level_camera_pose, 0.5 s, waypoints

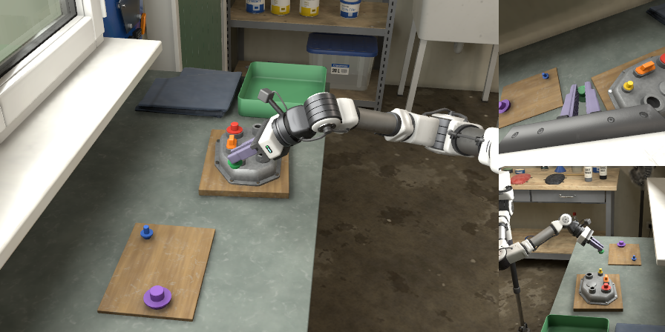R -25 672 1063, -78 59 21, 27 0 96, 13. Base. Camera 821, 0 55 84, 100 -1 0
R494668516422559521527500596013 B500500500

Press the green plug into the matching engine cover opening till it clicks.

R521673542429559539548500588000
